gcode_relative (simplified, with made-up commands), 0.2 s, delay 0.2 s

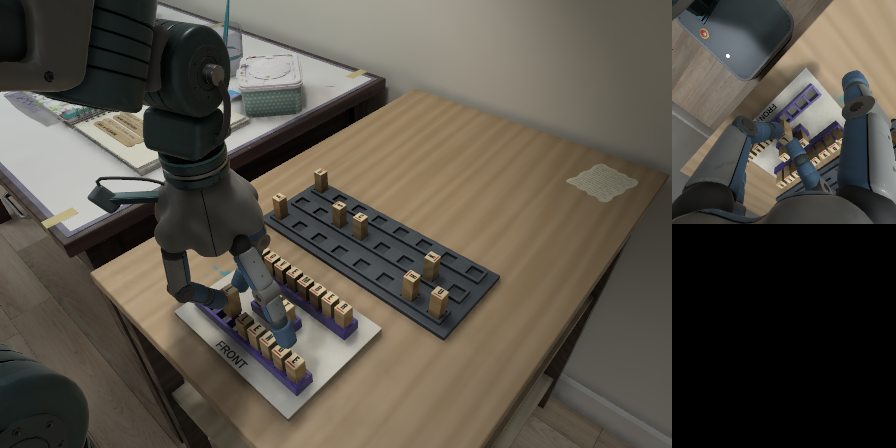R 415 -46 88, 0 0 -100, 100 0 0, 11, tips 0 -14 157, 103 0 153, 0 16 157, -97 0 156. Base. Camera 236 -398 499, 54 53 -65, 68 -73 -3

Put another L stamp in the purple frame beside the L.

G91 G1 X-0.4 Y-0.1 Z-0.1 A0.0 B0.0 C0.0 S0.0
M100 (index) -2.2 0.0 1.0
